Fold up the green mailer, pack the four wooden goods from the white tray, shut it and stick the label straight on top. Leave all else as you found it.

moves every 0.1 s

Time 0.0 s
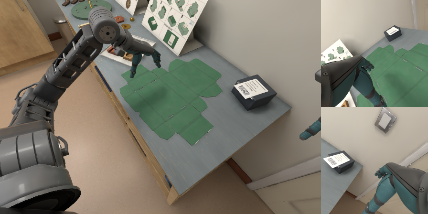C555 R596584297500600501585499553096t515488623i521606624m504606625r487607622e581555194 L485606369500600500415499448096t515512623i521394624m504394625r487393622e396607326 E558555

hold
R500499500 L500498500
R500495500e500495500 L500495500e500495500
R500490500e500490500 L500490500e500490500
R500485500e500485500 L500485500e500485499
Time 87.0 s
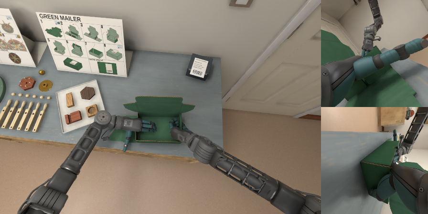C568 R524687306514560579402517505006t515537623i520558622m504558622r488565622e610625218 L479698299548588501412548508089t622498532i517395624m505393625r488398621e410636225 E500569

Rt500499500i500501500m500501500r500499499
Rt500498500i500504500m500503500r500502500
Rt500499499i500505500m500504500r500503500
Ri500501500
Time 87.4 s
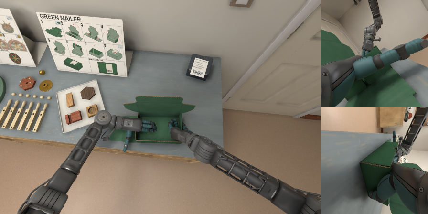C568 R523687306511561579401515502015t515530624i520560622m504561622r488566621e611625219 L479698299548588501412548508089t622498532i517395624m505393625r488398621e410636225 E500569

Ri500497500m500501500
hold
hold
Rt501504499
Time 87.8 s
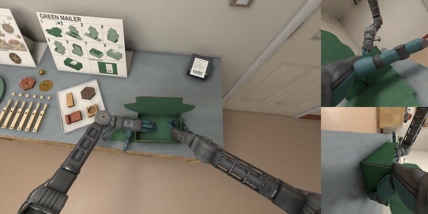C568 R523687306511561579401515502015t516530623i520558622m504562622r488567621e611624220 L479698299548588501412547508089t622498532i517394624m505393625r488398621e410636225 E500569

hold
Rt501505499
hold
Rt500506499
hold
Rt500506499
Rt500506499
Rt500507499
Rt500507498
R503513499
R503515499507499498500
R503516499507499497500t500507498
R503518500508500496500t501508498
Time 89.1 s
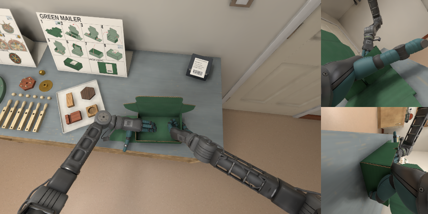C568 R523688306511561578401517501014t515531623i520558622m504562622r488567621e611624220 L479698299548588501412548508089t622498532i517395624m505393625r488398621e410636225 E500569

R502519500508500495500
R502520499
R502521499507500498500
hold
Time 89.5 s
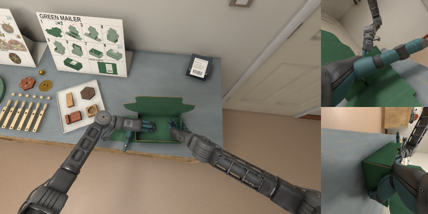C568 R523688306514559579403523500013t516532623i520558622m504562622r488567621e611624222 L479698299548588501412548508089t622498532i517395624m505393625r488398621e410636225 E500569

Rt500508498
hold
hold
R501511498t500508497
R500501498
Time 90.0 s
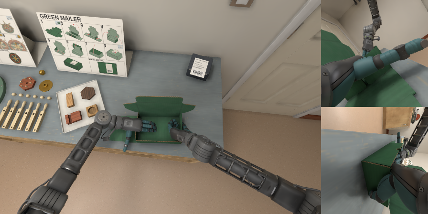C568 R523687306515560578403524500012t515533623i520558622m504562622r488567621e611624222 L479698299548588501412547508089t622498532i517394624m505393625r488398621e410636225 E500569

R499497498t501508497
R499495499
R499496499
R499498498505500500500t498507498i500499499
